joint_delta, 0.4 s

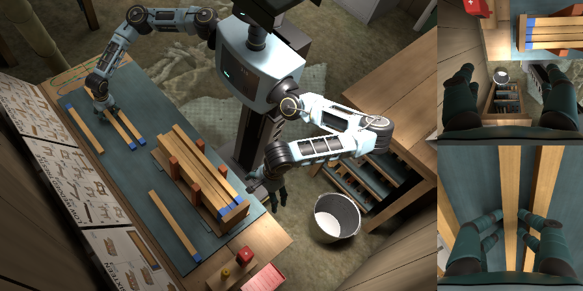R joints 74 58 -100 76 87 -65 -160, 503 -390 51, 0 0 -100, -100 2 0, 19, tips 18 -17 131, 19 18 131, -19 18 131, -19 -17 131. L joints 27 114 -10 123 -62 93 -68, 332 380 372, 0 0 -100, -5 -100 0, 112, tips 19 66 131, 19 -66 131, -19 -66 131, -19 66 131. Torso joints 804. Base. Camera 764 591 1414, -35 -35 -87, -77 64 5

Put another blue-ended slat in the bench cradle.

R560546528569501417516485t500509497i500484494m500483494r500515494 L502500498501500500500500i500500500m500500500r500500500 B500500500
